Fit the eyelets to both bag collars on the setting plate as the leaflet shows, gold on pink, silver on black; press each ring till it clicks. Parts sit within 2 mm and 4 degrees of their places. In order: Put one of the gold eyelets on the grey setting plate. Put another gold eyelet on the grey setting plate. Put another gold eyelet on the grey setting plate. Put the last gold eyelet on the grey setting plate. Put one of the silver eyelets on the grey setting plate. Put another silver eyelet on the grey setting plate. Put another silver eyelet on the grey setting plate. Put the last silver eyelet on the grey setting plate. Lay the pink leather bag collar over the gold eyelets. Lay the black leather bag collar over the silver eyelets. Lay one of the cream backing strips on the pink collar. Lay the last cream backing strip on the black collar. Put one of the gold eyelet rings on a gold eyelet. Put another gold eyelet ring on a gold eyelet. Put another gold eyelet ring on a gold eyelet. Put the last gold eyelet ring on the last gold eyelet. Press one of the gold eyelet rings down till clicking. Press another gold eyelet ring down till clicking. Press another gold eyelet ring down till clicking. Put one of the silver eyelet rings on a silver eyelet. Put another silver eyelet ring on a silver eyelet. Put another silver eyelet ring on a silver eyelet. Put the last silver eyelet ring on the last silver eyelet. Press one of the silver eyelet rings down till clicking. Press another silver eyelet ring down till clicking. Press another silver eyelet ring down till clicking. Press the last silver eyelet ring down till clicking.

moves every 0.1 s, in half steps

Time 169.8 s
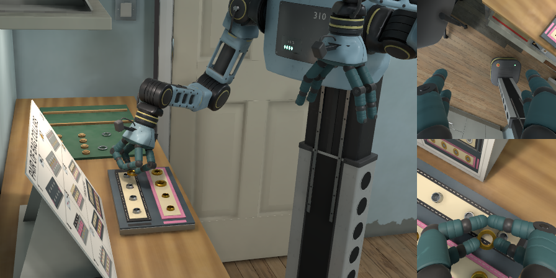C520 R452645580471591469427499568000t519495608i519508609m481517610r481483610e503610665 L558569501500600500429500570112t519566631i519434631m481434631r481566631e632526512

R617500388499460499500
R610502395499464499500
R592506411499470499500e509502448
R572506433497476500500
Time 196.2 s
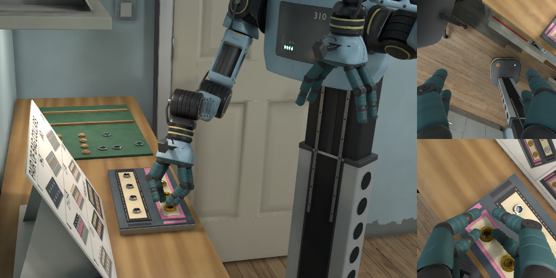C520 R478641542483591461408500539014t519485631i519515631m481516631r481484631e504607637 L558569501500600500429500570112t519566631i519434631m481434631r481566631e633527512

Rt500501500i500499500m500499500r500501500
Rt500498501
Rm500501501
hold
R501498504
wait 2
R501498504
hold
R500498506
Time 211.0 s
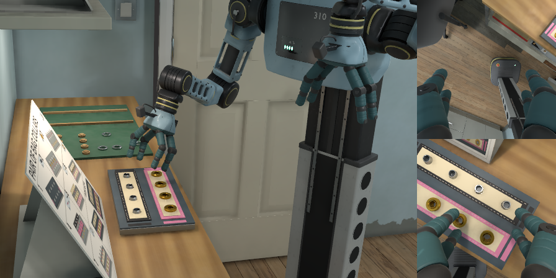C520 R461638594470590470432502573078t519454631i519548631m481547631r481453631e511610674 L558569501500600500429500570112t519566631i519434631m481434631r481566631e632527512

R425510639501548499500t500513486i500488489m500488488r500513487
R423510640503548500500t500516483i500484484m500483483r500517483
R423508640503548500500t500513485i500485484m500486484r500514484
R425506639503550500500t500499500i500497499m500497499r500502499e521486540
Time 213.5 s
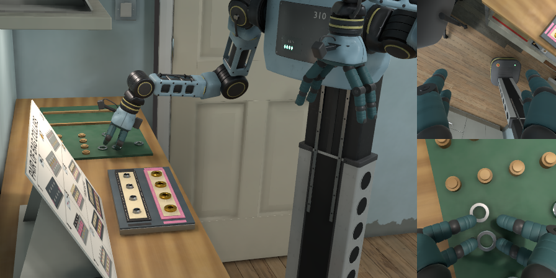C520 R428654653459591497495501600022t519481609i519520609m481520609r481481609e519606689 L558569501500600500429500570112t519566631i519434631m481434631r481566631e632526512

Rt500505500i500495500m500501500r500500499
Rt500505500i500495500m500501500
Rt500505500i500495500
Rt500505500i500495500
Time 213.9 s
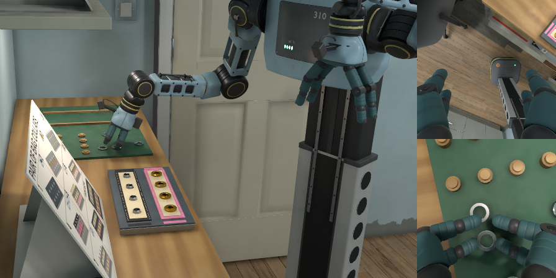C520 R428654653459591497495501600010t519487609i519514609m481520609r481480609e519606689 L558569501500600500429500570112t519566631i519434631m481434631r481566631e632526512

Rt500505500i500495500
Rt500505500i500495500
Rt500505500i500495500
Rt500504500i500495500
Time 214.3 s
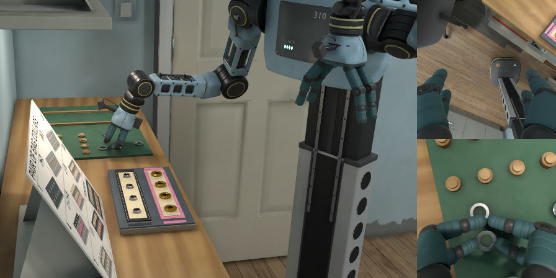C520 R428654653459591497495501600000t519493609i519508609m481520609r481480609e519606689 L558569501500600500429500570112t519566631i519434631m481434631r481566631e632526512

Rt500500499i500499499m500498499r500501500
R501498501t500500499i500499498m500497499r500502499
R501496501
R501494501t500503498i500496497m500495498r500505498
R501494501
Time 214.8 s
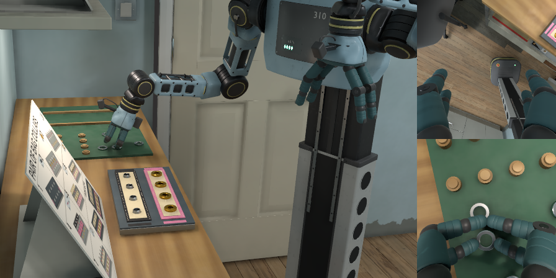C520 R428653653459591497495501600000t519494609i519507608m481517608r481482608e519606689 L557569501500600500429500570112t519566631i519434631m481434631r481566631e632526512

R501492501t500502499i500498499m500498499r500502500
R501488499t500501500
R505472490500498500500
R508456473500492500500e487496507
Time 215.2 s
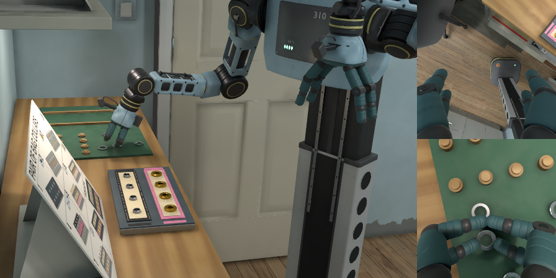C520 R428651652459591497495501600000t519494609i519507609m481517608r481482609e519606689 L557569501500600500429500570112t519566631i519434631m481434631r481566631e632526512

R518454434500480500500
R529466391500468500500
R539480360500458500500
R542490346500454500500e463510461
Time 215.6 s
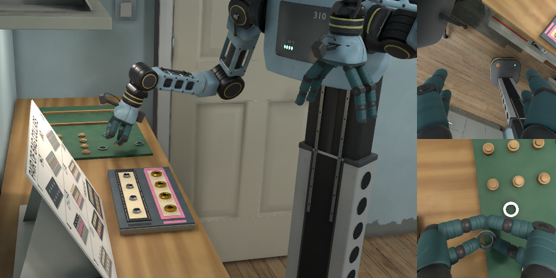C520 R432645636459591491479500598000t519494609i519507609m481517608r481482609e515607687 L557569501500600500429500570112t519566631i519434631m481434631r481566631e632526512

R544494339497452500500e459510451
R544498339497452500500e457510442
R543500342497452500500t500501499
R540502350497454500500
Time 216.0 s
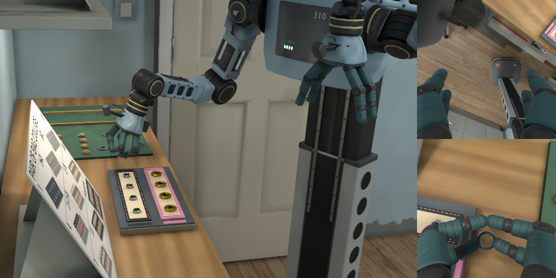C520 R439645608463591481453500588000t519494609i519507609m481517608r481482609e508608677 L557569501500600500429500570112t519566631i519434631m481434631r481566631e632526512

R535504374497462500500
R527506403497470500500
R517504443497482500500i500499499
hold
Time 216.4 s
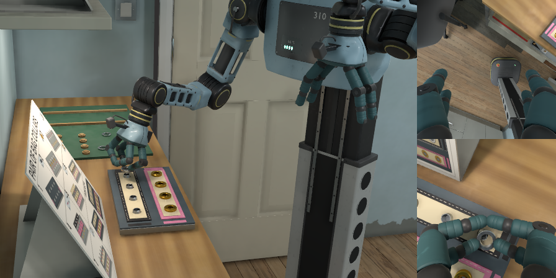C520 R444646589468591474437500578000t519494609i519507609m481517608r481482609e504609667 L558569501500600500429500570112t519566631i519434631m481434631r481566631e632526512

Rt500500499
R501500501
hold
Rt500501500
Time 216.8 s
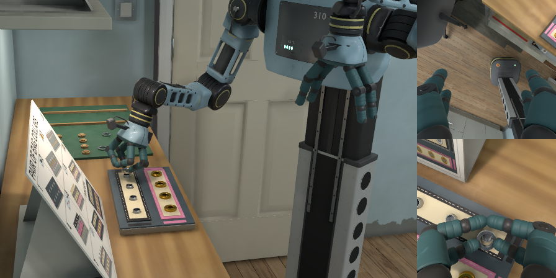C520 R445646589468591472436501577000t519494608i519507608m481517608r481482609e504609667 L558569501500600500429500570112t519566631i519434631m481434631r481566631e633526512

hold
R499502501t500502500i500498499
R497504503
hold
R500506503
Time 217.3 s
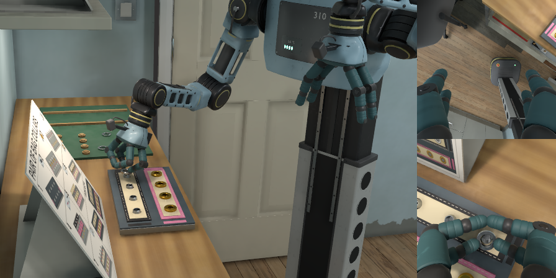C520 R444646589468591472436501577000t519494609i519507609m481517608r481482609e504609667 L558569501500600500429500570112t519566631i519434631m481434631r481566631e633526512

R500508503
R501512501
R501512501
R501510501
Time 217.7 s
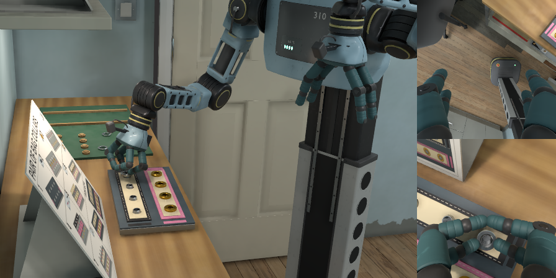C520 R444648589468591472436501577000t519494609i519507609m481517608r481482609e504610667 L558569501500600500429500570112t519566631i519434631m481434631r481566631e633526512

Rt500500499
hold
hold
hold
Rt500502499
hold
hold
hold
Rt500501500
Ri500499499
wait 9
Ri500498499
hold
Rt500497500i500501500m500501500r500500499
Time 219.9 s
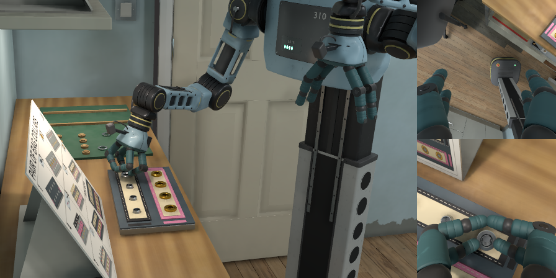C520 R444649588468591472436501577000t519494609i519507609m481517608r481482609e505610667 L558569501500600500429500570112t519566631i519434631m481434631r481566631e632526512

Rt500488502i500510502m500505502r500496502
Rt500484503i500518503m500509503r500491503
Rt500482502i500518502m500509503r500491503
Rt500488501i500513501r500493502
